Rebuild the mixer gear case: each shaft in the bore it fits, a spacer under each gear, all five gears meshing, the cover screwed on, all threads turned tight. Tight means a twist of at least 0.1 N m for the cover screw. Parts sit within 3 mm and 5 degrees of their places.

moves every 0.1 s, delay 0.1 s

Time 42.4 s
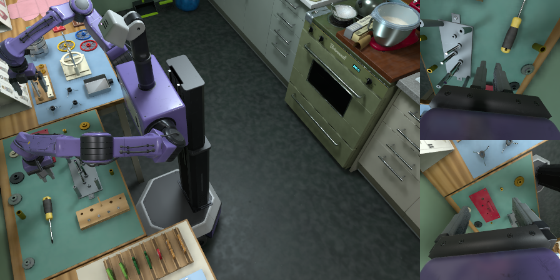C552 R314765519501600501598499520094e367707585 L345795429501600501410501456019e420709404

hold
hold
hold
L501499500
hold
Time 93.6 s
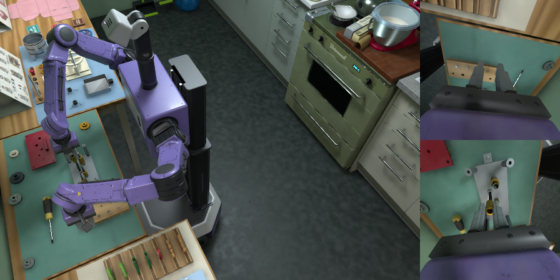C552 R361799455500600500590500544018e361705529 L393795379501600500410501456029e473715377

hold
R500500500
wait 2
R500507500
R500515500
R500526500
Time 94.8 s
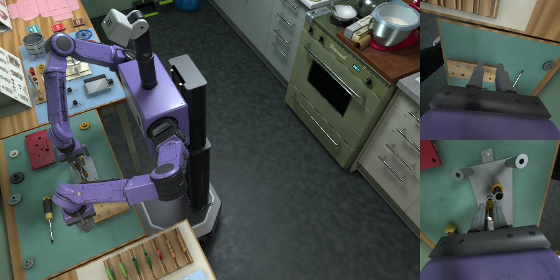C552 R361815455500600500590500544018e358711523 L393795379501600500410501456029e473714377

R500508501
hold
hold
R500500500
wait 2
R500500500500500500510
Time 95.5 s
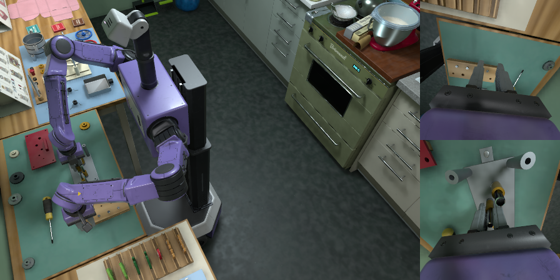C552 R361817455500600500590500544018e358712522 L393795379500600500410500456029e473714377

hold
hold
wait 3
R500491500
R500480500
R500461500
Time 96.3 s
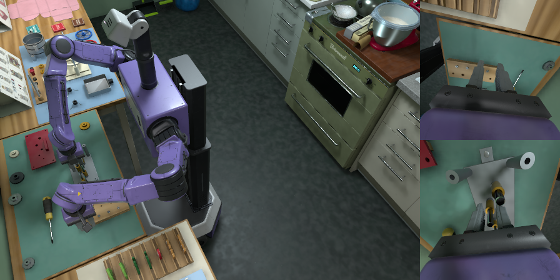C552 R361816455500600500590500544028e358712523 L393795379501600500410501456029e473714377

R498449501500500500509e507481521
R488451504e503485524
R474463508
R456483513
R443499517 L499500500
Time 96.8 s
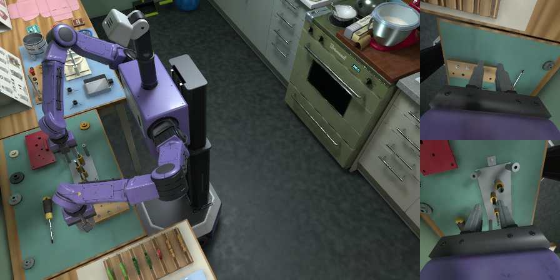C552 R356798456500600500590500544037e359706531 L393794379500600500410500456029e473715377

R436509520
R433512521
R433514521e480525514
R433515520
R433517520
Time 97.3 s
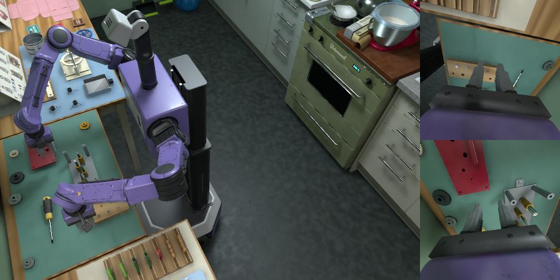C552 R330802464501600500590499544037e352712538 L393794379500600500410500456029e473714377

R433517520
R434517520
R434517520
R434517520
R435518519
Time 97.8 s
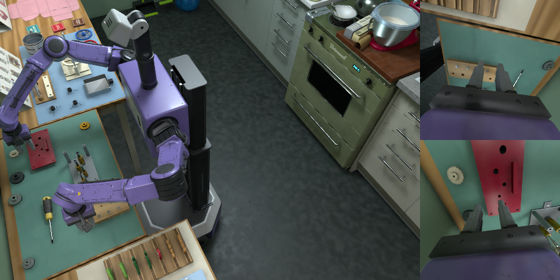C552 R302809473501600500590499544037e346724539 L393794379500600500410500456029e473714377

R441520517
R450522514
R467522510
R482519504
R493512501
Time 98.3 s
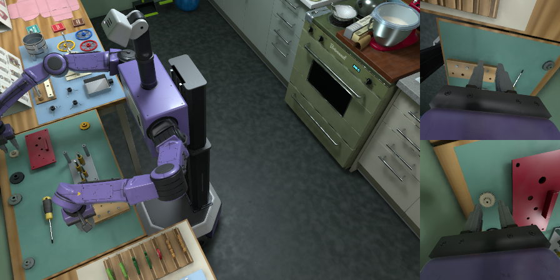C552 R281817480501600500590499544037e343740532 L393795379500600500410500456029e473714377

hold
hold
hold
R500505499
R500509499
R501513499
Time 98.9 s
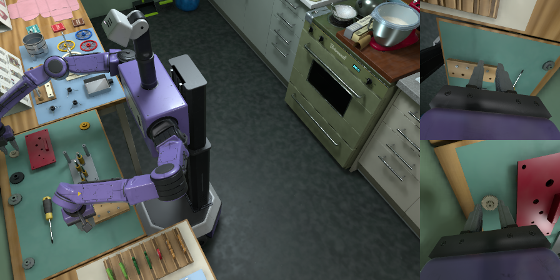C552 R280820480500600500590500544037e343743531 L393795379500600500410500456029e473714377

R500513499
R500509499
hold
hold
hold
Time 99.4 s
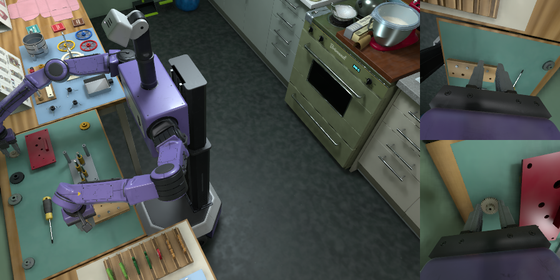C552 R280824479500600500590500544037e343746530 L393795379501600500410501456029e473714377

R501500500500500500463
hold
hold
hold
R500499500
R500495500
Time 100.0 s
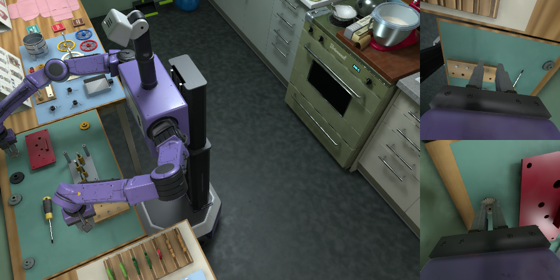C552 R280824479500600500590500544015e343746530 L393795379500600500410500456029e473714377

R501490500
R505481498e499489508
R512473495
R526470488
R540471481
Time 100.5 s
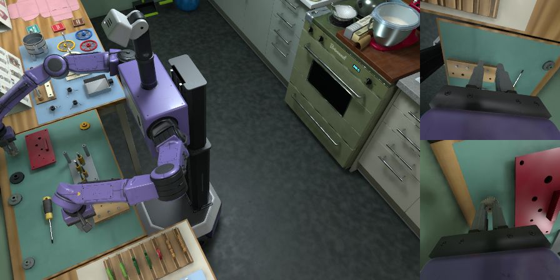C552 R282818478500600500590500544015e342742532 L393795379501600500410501456029e473714377

R552476476
R558479473
R560483473
R561485472
R561486472e512476494
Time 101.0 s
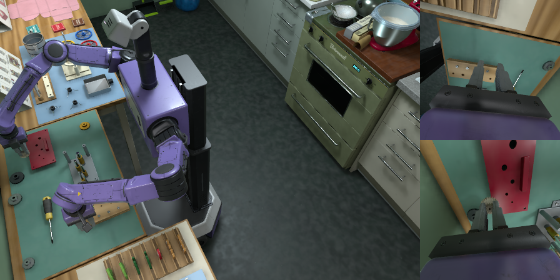C552 R304808468499600500590501544015e345727535 L393795379501600500410501456029e473714377

R561486472e512478491
R561486472e513480488
R562486472
R562487472
R561486471
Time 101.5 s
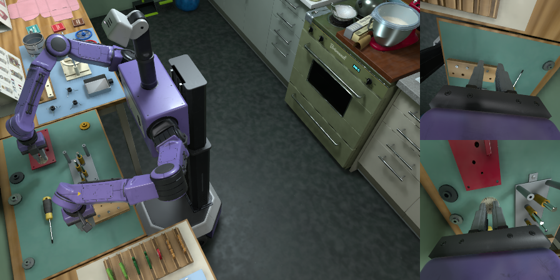C552 R329803456500600500590500544015e351717531 L393795379501600500410501456029e473714377

R561487472
R561487472e520486478
R561488472
R560489472
R560491472
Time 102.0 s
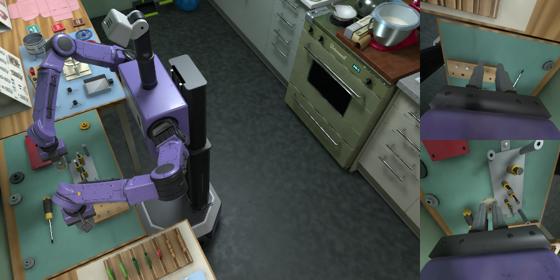C552 R354797444500600500590500544015e359710522 L393795379501600500410501456029e473714377

R558493473
R548496478
R535497484
R519499492
R508499496
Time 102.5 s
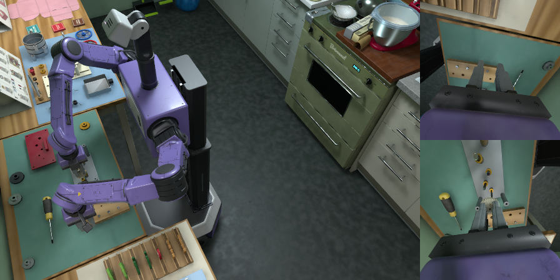C552 R375795434500600500590500544015e369707512 L393795379500600500410500456029e473714377

hold
hold
hold
R498506504
R497511508e493503504
R496516510
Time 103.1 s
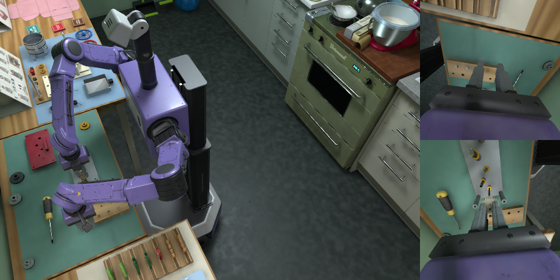C552 R376795434500600500590500544015e370707511 L393795379500600500410500456029e473715377

R496516508
R498514505
R499510502
hold
hold
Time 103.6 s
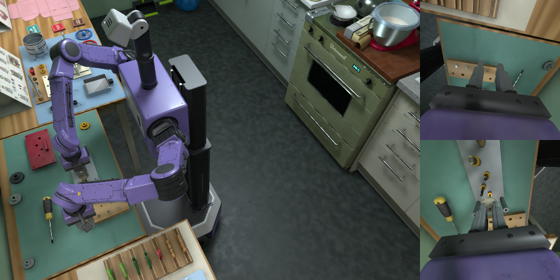C552 R375801437500600500590500544015e368709511 L393795379500600500410500456029e473714377

hold
hold
R500507501
R500514500
R500524501
R500530500
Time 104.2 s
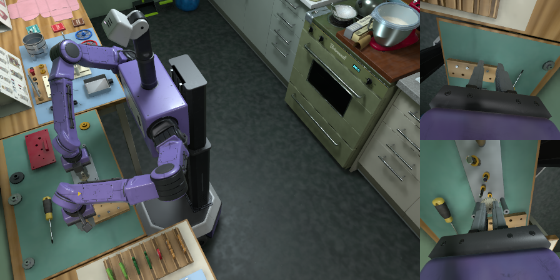C552 R375803437500600500590500544015e368709511 L393795379500600500410500456029e473714377

R500532500
R500530500
R500523500
R500515500
hold
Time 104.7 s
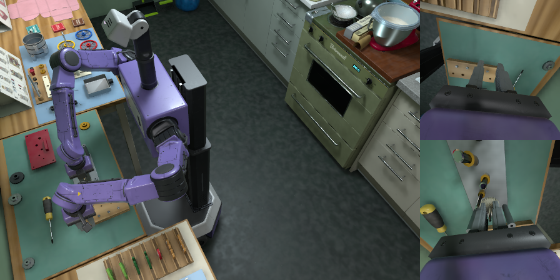C552 R375816437500600500590500544015e367715506 L393795379500600500410500456029e473714377

hold
hold
R500500501500500500513
hold
hold
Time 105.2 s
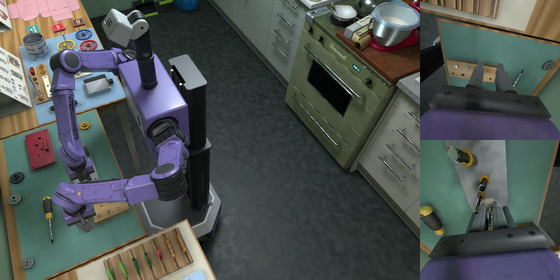C552 R375817437500600500590500544027e367715506 L393795379500600500410500456029e473714377

hold
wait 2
R500491500e498498504 L493502497500498501511
R500480500e499493508 L484505494501495501500
R500462500e501484514 L470510488502489502500
R498449502e503478519 L457515483503485502500
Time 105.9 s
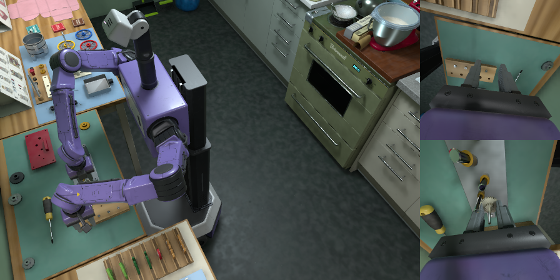C552 R375815437500600500590500544028e367715507 L391795378500600500411500454040e471714377

R493448511e500475526 L447518479504482503500
R486457523e495477534 L442520478504480504500
R477473538e489481542 L441520477504480504500
R469487550e484486549 L440520477503479505500
R465495558e483490555 L440520477503479505500
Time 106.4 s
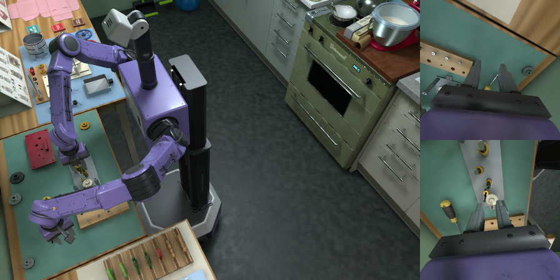C552 R371797443500600500590500544028e366705518 L371802370497600505425501434040e450717378

R463499561e483494557 L440520476503479505500
R463499562e486497559 L440520476503480505500
R463500562e489500559 L442520476502480506500
R463500562e492503560 L448522479501482506500
R463500562e495506560 L458524482501485505500
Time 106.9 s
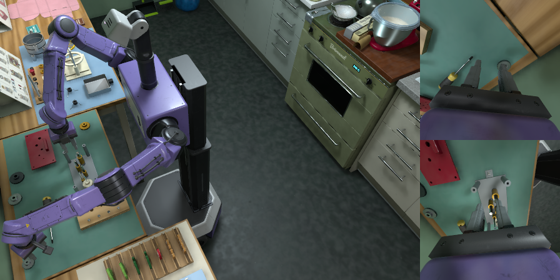C552 R356795467500600499590500544028e360702542 L346811360489599508447502415040e428730382

R463500562e498509560 L472522489
R464500562e501512559 L486518494500495502500
R464500562e503515558 L494511497
R464499562e506517556
R463499562e509520554 L500501499
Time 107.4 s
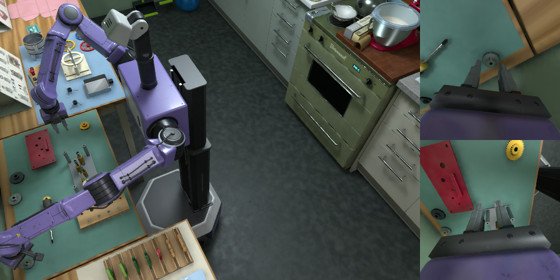C552 R341795492500600499590500544028e359706568 L335819356484598508459501409040e416743387

R463500561e511522551
R463500561e512525547
R465500558e512525542
R471500549
R479501536
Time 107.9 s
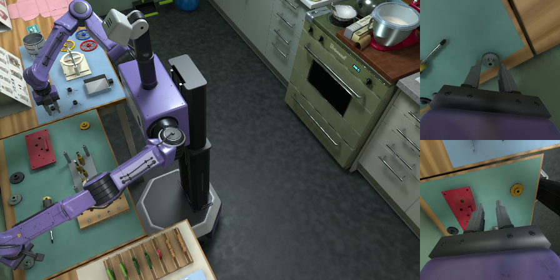C552 R324794520500600499590500544028e364718592 L335820356484598507459500409040e416743387

R488501521
hold
R498500503
hold
hold
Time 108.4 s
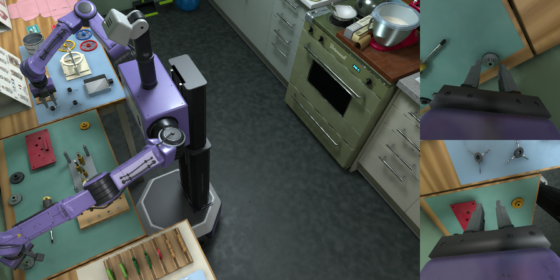C552 R320794527500600500590500544028e365720595 L335820356484598507459500409040e416743387

hold
L500504500
L500508500
L500512500
L500512500
L500509500
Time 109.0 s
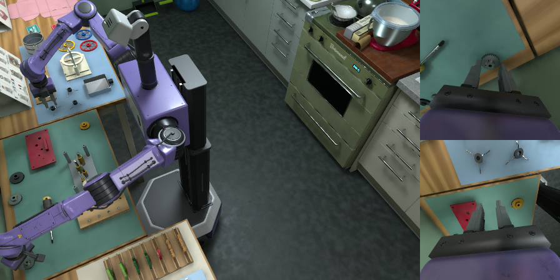C552 R320794527500600500590500544028e365720595 L335822356484598507459500409040e416745388

hold
hold
hold
L500500500500500500460
hold
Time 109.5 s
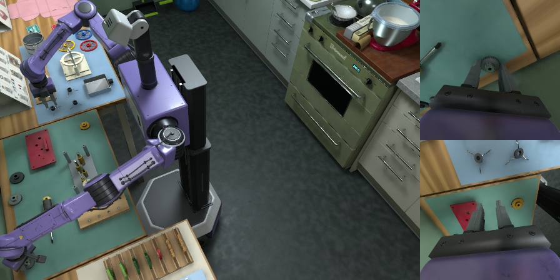C552 R320794527500600500590500544028e365720595 L335824356484598507460500409040e416746388

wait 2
L500499500
L500495500
L501489501
L502480506500501500500
L505474513500502500500
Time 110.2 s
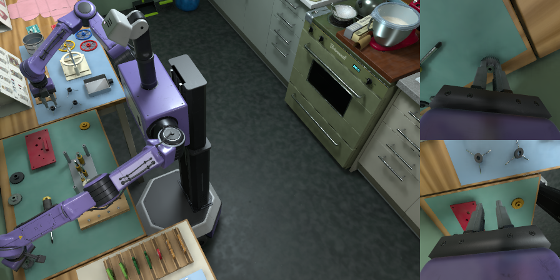C552 R320794527500600500590500544028e365720595 L335823356484598507459500409018e416745388

L510472528500506500500
L515473542500509500500
L520476554500511500500
L522479560501512500500
L523481562501512499500
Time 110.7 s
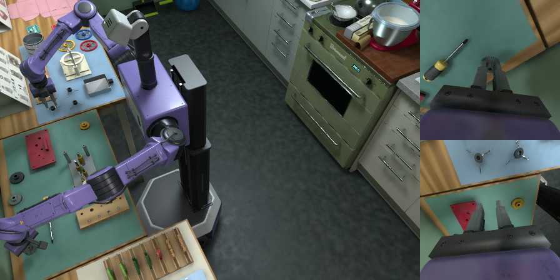C552 R320794527500600500590500544028e365720595 L339812368484598508452499412018e424730385

L523482563501512499500e520470502
L522483563501512499500
L522483563501513500500
L522483563500513500500
L523483563500513500500
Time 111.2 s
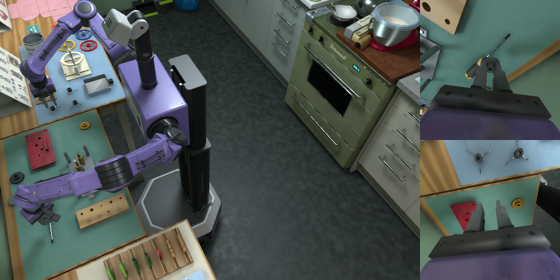C552 R320794527500600500590500544028e365720595 L348805393486598511438500422018e432716386

L523483564500513499500
L522484564501513499500
L522485564501512499500
L522486563501512500500e502484514
L522488563500512500500e500486515
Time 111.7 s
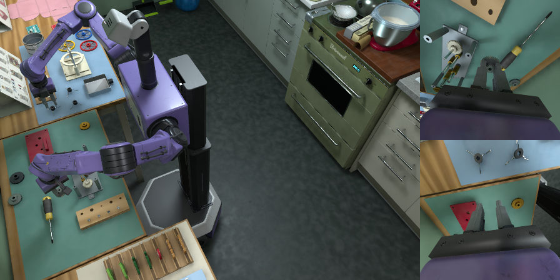C552 R320794527500600500590500544028e365720595 L358798420488598513425500434018e436706392

L521490560500512500500e498488516
L517493550500510499500
L513495537501508499500
L507497521
L503499509501502500500
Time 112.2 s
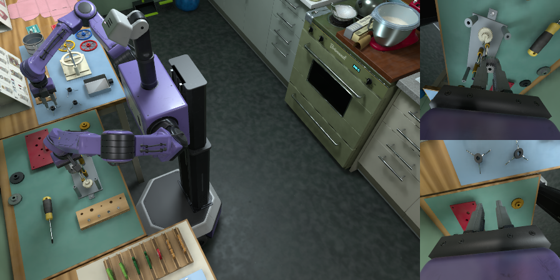C552 R320794527500600500590500544028e365720595 L366794442491599514415500447018e435700399

hold
hold
hold
hold
L502503498
L504507495
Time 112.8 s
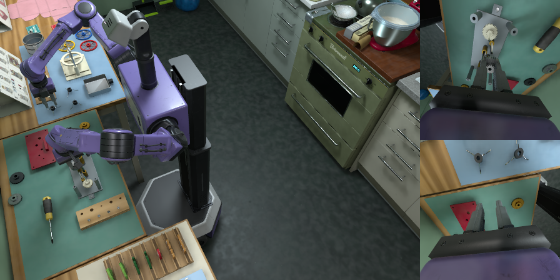C552 R320794527500600500590500544028e365720595 L366794445491598516414500448018e435700399

L506511491
L506514490
L505513492
L503511496
L501508498
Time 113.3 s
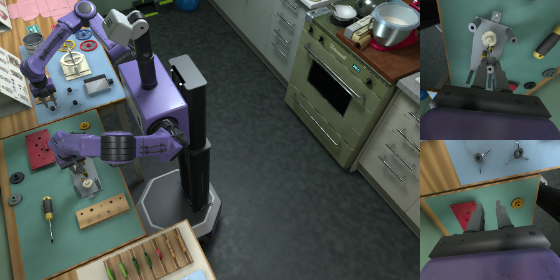C552 R320794527500600500590500544028e365720595 L368799442491598516414500448018e436701397

L500506500
hold
hold
hold
L501508500
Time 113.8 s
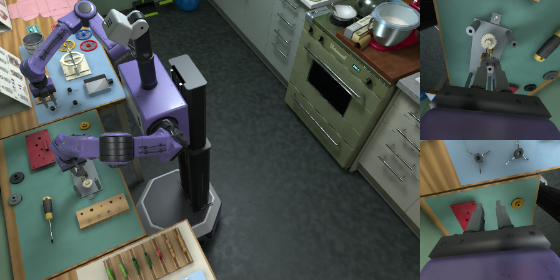C552 R320794527500600500590500544028e365720595 L368801441491598515414500448018e435702397

L501516500
L501526500
L500529500
L500526500
L500520500
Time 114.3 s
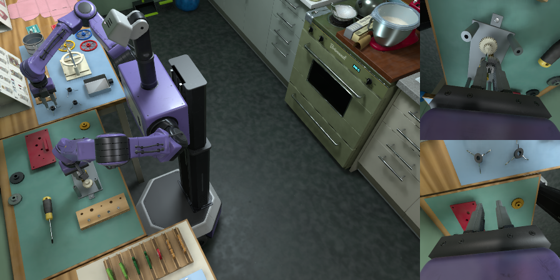C552 R320794527500600500590500544028e365720595 L368810441491598516414501448018e431704398

L500513500
L501508499
L501504499
hold
L500501500
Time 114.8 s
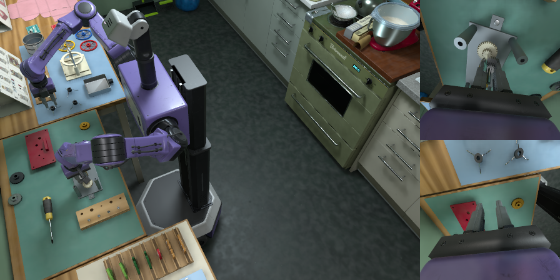C552 R320794527500600500590500544028e365720595 L369814441491598516414500448018e428706399

hold
hold
L500500500500500500512
hold
hold
hold
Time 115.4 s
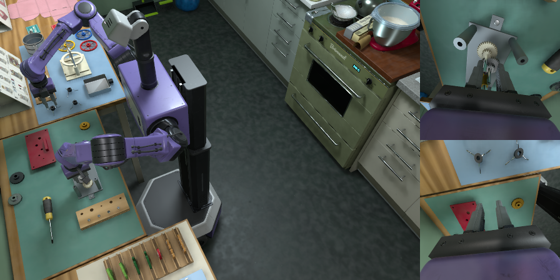C552 R320794527500600500590500544028e365720595 L369815441491598515414500448030e428706399

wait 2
R508505499500500500514 L500492500
R517511497 L500483500
R533521494 L500466500e519490494
R546529492 L502454497e526487492
R556535491 L506454487499501500500e531488489
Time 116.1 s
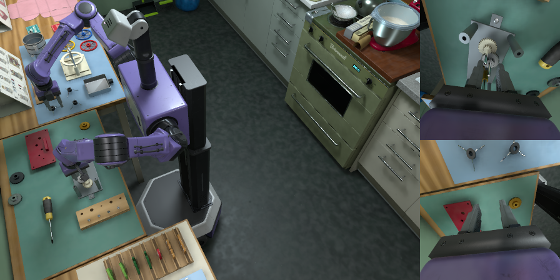C552 R326799526500600500590500544042e366721596 L368808441491598515415500448030e430704398

R558537490 L511462475498501499500e533492486
R554538491 L517477459497502498500
R546537492 L521488447496502497500
R531532494e490506493 L524496439496503497500
R517524497 L525499437495503497500
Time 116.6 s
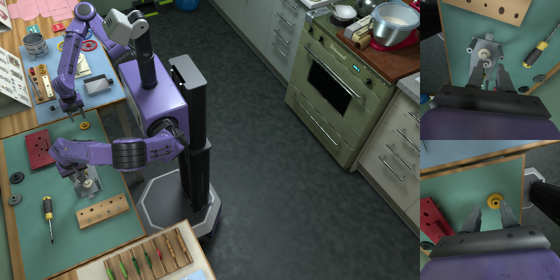C552 R349816522500600501590500544042e364723595 L375795425493599512413500450030e448702389

R507514499 L525500437495503497500
R502507500 L525499437495502496500
L526499437495502496500e534513483
L526499436494502497500e534514485
L525500437494503497500e532515486
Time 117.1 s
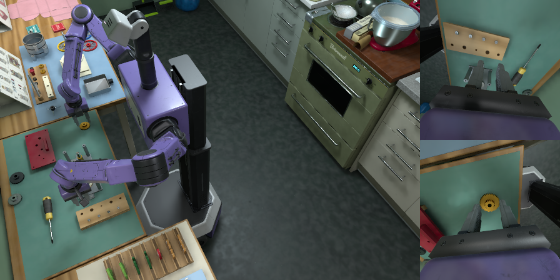C552 R351820522500600500590500544042e362725595 L384795401497600507412500453030e460706383

L524500440495503497500
L520500451496502497500
L515500464497501498500
L509500480
L504500490498500499500
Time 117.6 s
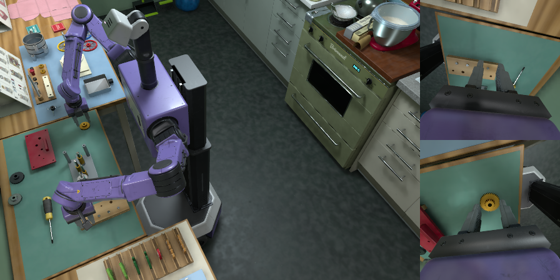C552 R351820522500600500590500544042e362725594 L392795381499600501410500456030e472712378

hold
hold
L500500500
hold
R500502500
R500506500
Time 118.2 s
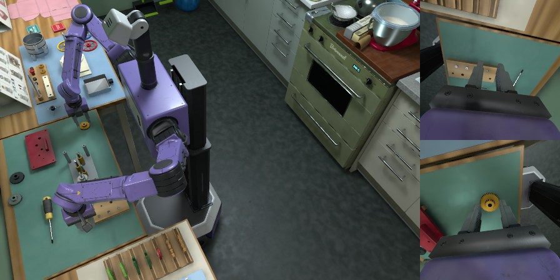C552 R351820522500600500590500544042e362724594 L393794379500600500410500456030e472712378

R500511500
R500513500
R500512500
hold
hold
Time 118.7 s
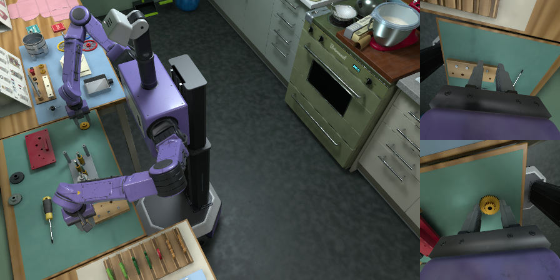C552 R351824522500600500590500544042e360725593 L393794379500600500410500456030e472712378

hold
hold
R500500499500500500460
R500500499500500500460
R500500500500500500475
